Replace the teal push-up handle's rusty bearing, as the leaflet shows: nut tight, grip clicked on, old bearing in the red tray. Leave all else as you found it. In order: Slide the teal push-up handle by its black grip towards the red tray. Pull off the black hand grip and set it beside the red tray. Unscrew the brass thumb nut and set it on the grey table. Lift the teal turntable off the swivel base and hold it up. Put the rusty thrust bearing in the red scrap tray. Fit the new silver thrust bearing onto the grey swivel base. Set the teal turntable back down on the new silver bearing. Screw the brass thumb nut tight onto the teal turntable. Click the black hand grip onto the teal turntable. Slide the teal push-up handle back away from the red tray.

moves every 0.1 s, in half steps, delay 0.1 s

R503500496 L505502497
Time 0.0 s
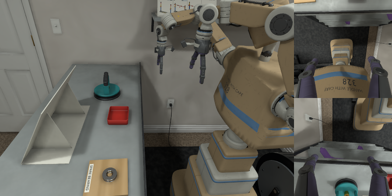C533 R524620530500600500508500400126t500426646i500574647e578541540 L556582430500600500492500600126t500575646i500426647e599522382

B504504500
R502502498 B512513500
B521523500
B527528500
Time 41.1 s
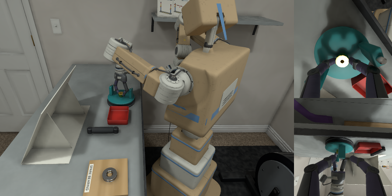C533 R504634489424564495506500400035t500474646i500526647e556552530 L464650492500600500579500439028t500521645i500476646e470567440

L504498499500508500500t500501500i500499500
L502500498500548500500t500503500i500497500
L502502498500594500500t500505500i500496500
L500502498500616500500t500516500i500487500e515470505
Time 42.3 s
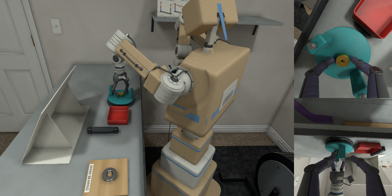C533 R504634489424564495506500400035t500474646i500526647e556552531 L464650492501600500419500441043t500529646i500470646e473560440

L502502498500624500500e507496505
L502502500500624500500e507494505
L502502500500624502500e507496505
L504502501500622502500e506496503
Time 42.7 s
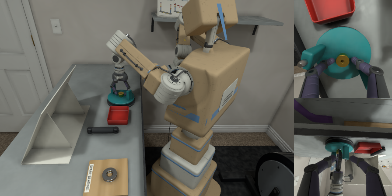C533 R504634489424564495506500400035t500474646i500526647e556552530 L464650492501600500406501535043t500530646i500470646e474560441

L504502501500622500500e506496503
L504500499500624500500e504494501
L504500499500622500500
L504502499500624500500e506492501
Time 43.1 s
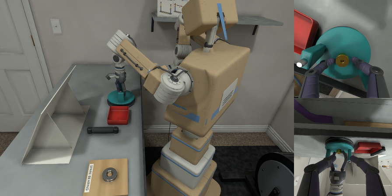C533 R504634489424564495506500400035t500474646i500526647e556552530 L464650492500600500456500590043t500530646i500470646e474560441

L504502499500622500500e504496501
L505502497500622500500t500499500e500498500
L503502496500622500500t500495500i500505500
L503502496500620500500t500495500e504492501
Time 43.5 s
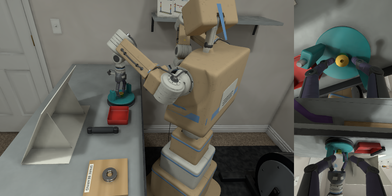C533 R504634489424564495506500400035t500474646i500526647e556552530 L464650492500600500542500591043t500530646i500470646e474560441

L505502497500616500500t500495500e502496498
L502500498502574500500t500495500i500501500
L502500498t500496499i500506499
Lt500487495i500523492
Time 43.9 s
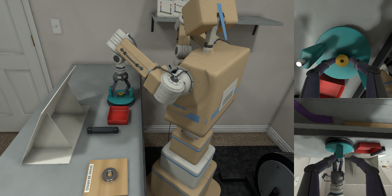C533 R504634489424564495506500400035t500474646i500526647e556552530 L464650492500600500592500539034t500524646i500473647e474559441

L502502498500492502500t500476489i500538483
L502502500500452500500t500472486i500543477e497514506
L502500500500406500500t500475488i500539480
L502500500500382500500t500480492i500533486
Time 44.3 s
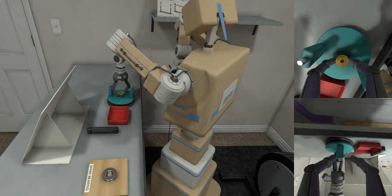C533 R504634489424564495506500400035t500474646i500526647e556552530 L464650492499600500587500549028t500521645i500476646e473560441

L502500500500378500500t500477490i500537483
L502500498500376500500t500473488i500541479e499510504
L502500498500380500500t500470485i500545474e503502505
L502500498500378500500t500468483i500548471e505498505
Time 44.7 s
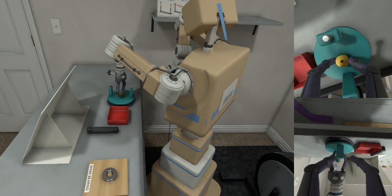C533 R504634489424564495506500400035t500474646i500526647e556552530 L464650492500600500521500598028t500521645i500476646e471565441

L502500498500378500500e504498503
L502500498500376500500i500547472e506492503
L502500498500378500500t500469484e506492503
L503500496500378500500e504494503
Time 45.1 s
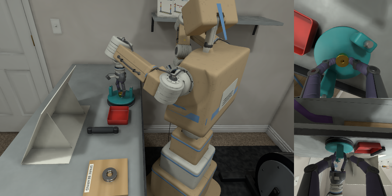C533 R504634489424564495506500400035t500474646i500526647e556552530 L464650492500600500438500578028t500521645i500476646e471565441

L503500496500376500500i500546473e502496500
L503500496500376500500e504492501
L503500496500378500500t500472487i500541478e504492501
L505500497500378500500t500476489i500537481e502496500
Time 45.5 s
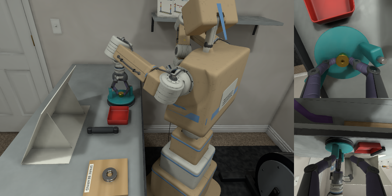C533 R504634489424564495506500400035t500474646i500526647e556552530 L463650492500600500400500503028t500521645i500477646e471565440

L505500497500374500500t500481492i500530487e502496500
L505500497500374500500t500485495i500524491e504492501
L505500497500378500500t500480493i500530488e504492501
L505500497500378500500i500529488e504492501
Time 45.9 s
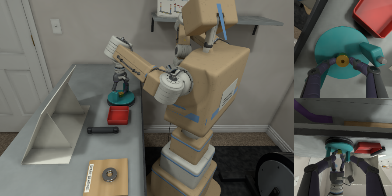C533 R504634489424564495506500400035t500474646i500526647e556552530 L464650492500600500433500425029t500522645i500477646e471565440

L505502497500376500500t500479492i500530487e502494500
L504500499500378500500t500477490i500534484e502496500
L506500499500378500500e502494498
L506502499500378500500t500474488i500537481
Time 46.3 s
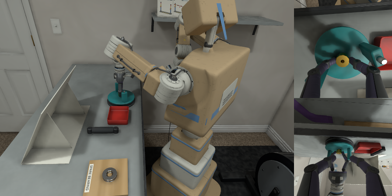C533 R504634489424564495506500400035t500474646i500526647e556552530 L464650492500600500524500403028t500522645i500477646e471565440

L506500499500384500500t500472486i500541478e500506502
L504500499502426500500t500472486
Lt500471486i500542477
Li500543476
